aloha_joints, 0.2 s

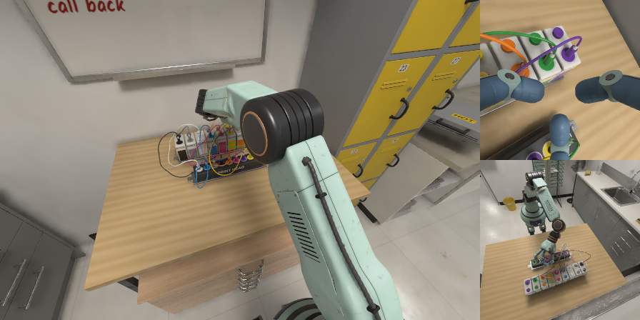R joints -11 37 71 118 -53 3, 713 -43 223, 51 -61 -61, -76 -65 2, 30, tips 0 -23 133, 20 11 132, -20 11 132. Torso joints 291. Base. Camera 49 184 647, 68 -23 -70, -32 -95 0
[-0.186, 0.641, 1.240, 2.061, -0.931, 0.056, 0.21, 0.000, -0.023, 0.133, 0.020, 0.011, 0.132, -0.020, 0.011, 0.132, 0.291, 0.000, 0.000, 0.000]

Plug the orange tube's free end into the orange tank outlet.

[-0.190, 0.604, 1.286, 2.055, -0.931, 0.069, 0.21, 0.000, -0.023, 0.133, 0.020, 0.011, 0.132, -0.020, 0.011, 0.133, 0.291, 0.000, 0.000, 0.000]
